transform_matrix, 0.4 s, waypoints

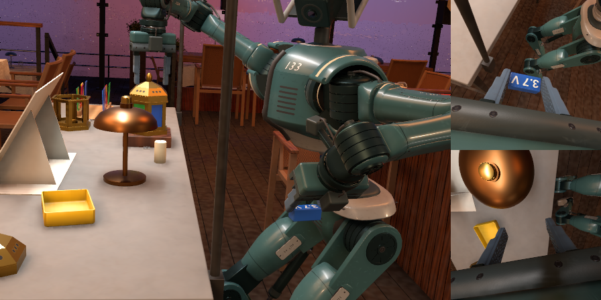R 428 -145 300, 1 -1 -100, -100 -8 -1, 64. L 231 455 172, 2 -75 -66, -100 -3 1, 51. Base. Camera 613 1292 485, -26 -94 -24, -97 25 6
right matrix: 0.077 -0.997 0.007 0.428 -0.997 -0.077 -0.009 -0.145 0.010 -0.006 -1.000 0.300; gripper: 0.064
left matrix: 0.025 -1.000 0.016 0.231 -0.663 -0.029 -0.748 0.455 0.748 0.008 -0.664 0.172; gripper: 0.051
base: 0.000 0.000 0.000

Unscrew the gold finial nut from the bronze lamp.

right matrix: 0.077 -0.997 0.007 0.427 -0.997 -0.077 -0.008 -0.145 0.009 -0.006 -1.000 0.301
left matrix: 0.025 -1.000 0.015 0.231 -0.664 -0.028 -0.747 0.455 0.748 0.009 -0.664 0.173; gripper: 0.041
base: 0.013 -0.066 0.067
